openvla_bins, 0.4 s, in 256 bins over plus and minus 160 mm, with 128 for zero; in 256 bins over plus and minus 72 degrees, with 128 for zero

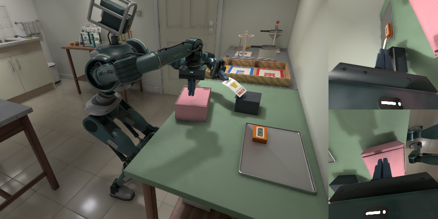R 125 -76 894, 3 88 48, -96 -12 27, 3. L 317 -156 999, 29 70 -65, -7 70 72, 0. Base. Camera 1312, -5 -87 -48

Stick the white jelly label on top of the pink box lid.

128 128 128 128 128 128 15 99 118 123 125 153 142 0 128 128 128
